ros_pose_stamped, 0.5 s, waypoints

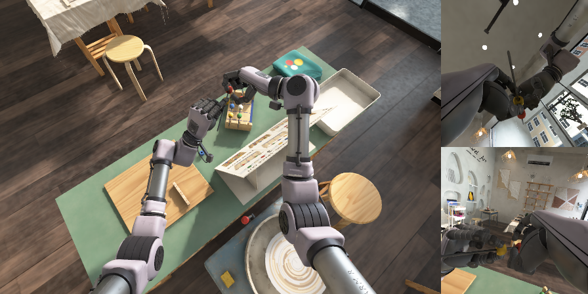R 655 -24 331, 2 67 -75, 71 52 48, 6, tips 15 32 108, 22 61 110, 5 44 74, -11 40 66, -27 38 59. L 624 -10 329, 75 -66 12, 14 -3 -99, 9, tips 15 -28 125, 21 -58 125, 5 -45 62, -12 -43 56, -28 -40 51. Base. Head 0 65. Camera 221 0 857, 43 0 -90, 0 -100 0
right_pose: {position: {x: 0.6547, y: -0.0244, z: 0.3311}, orientation: {x: -0.363, y: -0.861, z: -0.332, w: 0.128}}
right_gripper: {position: 0.0055}
right_thumb: {thumb_x: 0.0151, thumb_y: 0.0317, thumb_z: 0.1081}
right_index: {index_x: 0.0221, index_y: 0.0608, index_z: 0.1096}
right_middle: {middle_x: 0.0050, middle_y: 0.0437, middle_z: 0.0738}
right_ring: {ring_x: -0.0113, ring_y: 0.0404, ring_z: 0.0660}
right_little: {little_x: -0.0271, little_y: 0.0376, little_z: 0.0593}
left_pose: {position: {x: 0.6242, y: -0.0100, z: 0.3290}, orientation: {x: -0.252, y: 0.613, z: -0.671, w: 0.332}}
left_gripper: {position: 0.0086}
left_thumb: {thumb_x: 0.0148, thumb_y: -0.0282, thumb_z: 0.1245}
left_index: {index_x: 0.0214, index_y: -0.0584, index_z: 0.1253}
left_middle: {middle_x: 0.0050, middle_y: -0.0452, middle_z: 0.0624}
left_ring: {ring_x: -0.0118, ring_y: -0.0431, ring_z: 0.0558}
left_little: {little_x: -0.0277, little_y: -0.0400, little_z: 0.0513}
base: {forward: 0.0000, left: 0.0000, turn_left: 0.000}
head: {pan: 0.000, tilt: 1.128}

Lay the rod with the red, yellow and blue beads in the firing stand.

right_pose: {position: {x: 0.6560, y: -0.0188, z: 0.3235}, orientation: {x: -0.363, y: -0.861, z: -0.332, w: 0.129}}
right_gripper: {position: 0.0057}
right_thumb: {thumb_x: 0.0150, thumb_y: 0.0309, thumb_z: 0.1081}
right_index: {index_x: 0.0223, index_y: 0.0608, index_z: 0.1095}
right_middle: {middle_x: 0.0050, middle_y: 0.0437, middle_z: 0.0739}
right_ring: {ring_x: -0.0114, ring_y: 0.0404, ring_z: 0.0654}
right_little: {little_x: -0.0273, little_y: 0.0376, little_z: 0.0593}
left_pose: {position: {x: 0.6242, y: -0.0098, z: 0.3291}, orientation: {x: -0.252, y: 0.612, z: -0.672, w: 0.333}}
left_gripper: {position: 0.0000}
left_thumb: {thumb_x: 0.0177, thumb_y: -0.0394, thumb_z: 0.1216}
left_index: {index_x: 0.0205, index_y: -0.0487, index_z: 0.1220}
left_middle: {middle_x: 0.0050, middle_y: -0.0453, middle_z: 0.0623}
left_ring: {ring_x: -0.0116, ring_y: -0.0429, ring_z: 0.0561}
left_little: {little_x: -0.0275, little_y: -0.0401, little_z: 0.0512}
base: {forward: 0.0000, left: 0.0003, turn_left: 0.000}
